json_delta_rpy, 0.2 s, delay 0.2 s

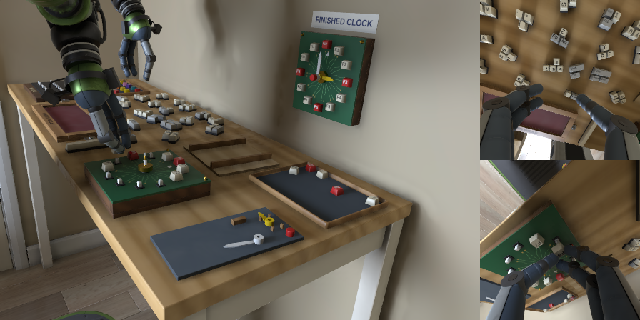R 198 -99 891, 36 -1 -93, 47 87 17, 1, tips 0 -11 144, 12 14 146, -12 1 144. L 377 262 955, 0 -1 -100, 26 -97 1, 50, tips 0 34 145, 12 -34 146, -12 -33 147. Base. Camera -10 -746 1129, 56 74 -37, 81 -58 6

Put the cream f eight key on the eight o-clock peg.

{"right": {"grip": 0.00, "thumb": {"thumb_x": 0.0, "thumb_y": -1.1, "thumb_z": 1.0}}}
